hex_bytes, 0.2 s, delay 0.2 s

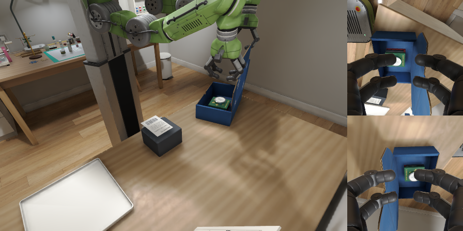R 165 307 639, 9 98 20, -89 -1 45, 24, tips 18 -20 130, 18 20 131, -18 20 131, -18 -20 131. L 309 305 922, -10 98 -18, 89 0 -45, 24, tips 19 20 131, 18 -20 130, -18 -19 130, -18 20 130. Base. Camera 554, -3 59 81, 100 6 0

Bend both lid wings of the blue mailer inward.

7F27BB822800800800D058008008008008008008008008008008008007F884B81A8148027FCCF0800800800800800800800800800800800800800800800
